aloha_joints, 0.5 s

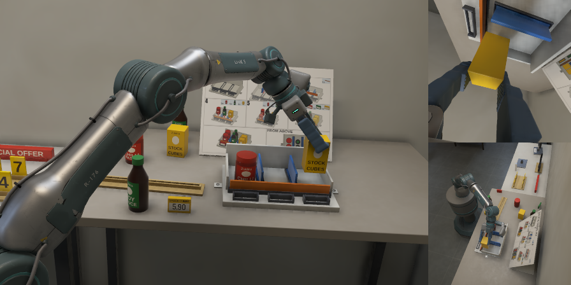R joints 71 47 49 -35 60 62, 175 -804 150, -33 -55 -77, 85 -53 1, 50. Torso joints 22. Base. Camera -615 10 581, 78 -49 -38, -51 -86 5
[1.242, 0.824, 0.855, -0.604, 1.054, 1.085, 0.55, 0.022, 0.000, 0.000, 0.000]

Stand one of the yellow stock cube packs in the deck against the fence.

[1.245, 0.834, 0.947, -0.635, 0.976, 1.144, 0.52, 0.022, 0.000, 0.000, 0.000]
